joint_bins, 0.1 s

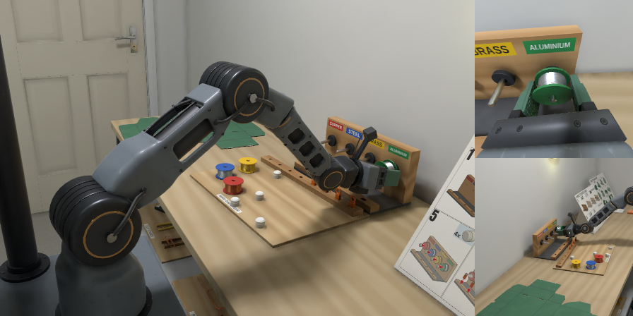R joints -11 51 85 -160 34 -22, 760 105 882, 98 0 -22, 3 -99 13, 53. Torso joints 402. Base. Camera -4 -639 1314, 40 84 -37, 90 -43 2

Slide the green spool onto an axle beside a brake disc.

128 129 125 128 127 128 118 128 128 128 128
